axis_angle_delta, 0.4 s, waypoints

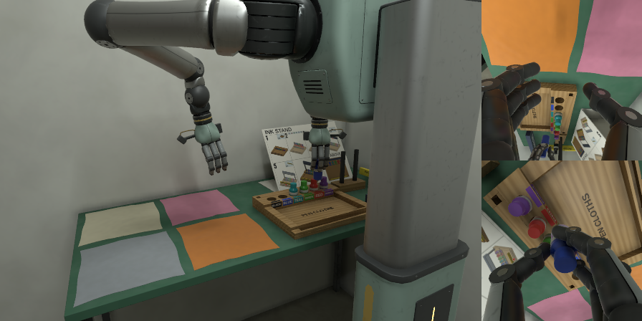R 397 -174 162, -1 0 -100, -88 47 1, 28, tips 0 -21 144, 23 -3 146, 0 24 147, -23 3 146. L 445 225 213, 0 -17 -99, 100 -2 0, 54, tips 0 37 145, 23 -35 147, 0 -35 146, -23 -35 146. Base. Camera -478 554 490, 88 -41 -26, -43 -90 -3

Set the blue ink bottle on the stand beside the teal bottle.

right position: 1.7 6.5 -0.2; rotation: 0.04 0.02 1.00 13.8; gripper: 1.3; thumb: 0.0 1.3 -0.5; index: 0.0 0.0 0.0; middle: 0.0 -1.7 -0.6; ring: 0.0 -0.3 -0.2
left position: 0.0 0.0 0.0; gripper: 5.4; thumb: 0.0 0.0 0.0; index: 0.0 0.0 0.0; middle: 0.0 0.0 0.0; ring: 0.0 0.0 0.0
base: 0.0 0.0 0.0
